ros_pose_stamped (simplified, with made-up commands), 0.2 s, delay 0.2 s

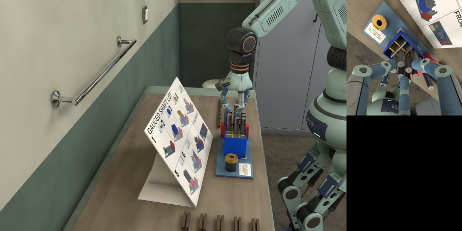R 479 119 208, 0 -3 -100, -8 -100 3, 32, tips 0 -24 147, 21 12 147, -20 12 147. Base. Camera 873 1106 750, -15 -87 -47, -98 18 -3
pose: {position: {x: 0.4791, y: 0.1193, z: 0.2081}, orientation: {x: 0.999, y: -0.041, z: 0.002, w: 0.017}}
gripper: {position: 0.0316}
thumb: {thumb_x: 0.0000, thumb_y: -0.0242, thumb_z: 0.1468}
index: {index_x: 0.0207, index_y: 0.0117, index_z: 0.1468}
middle: {middle_x: -0.0201, middle_y: 0.0118, middle_z: 0.1469}
base: {forward: 0.0000, left: 0.0000, turn_left: 0.000}

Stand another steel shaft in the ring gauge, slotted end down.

pose: {position: {x: 0.5043, y: 0.0298, z: 0.2127}, orientation: {x: 0.998, y: -0.065, z: -0.001, w: 0.012}}
gripper: {position: 0.0343}
thumb: {thumb_x: 0.0000, thumb_y: -0.0253, thumb_z: 0.1470}
index: {index_x: 0.0215, index_y: 0.0124, index_z: 0.1470}
middle: {middle_x: -0.0220, middle_y: 0.0129, middle_z: 0.1470}
base: {forward: 0.0002, left: 0.0002, turn_left: 0.000}
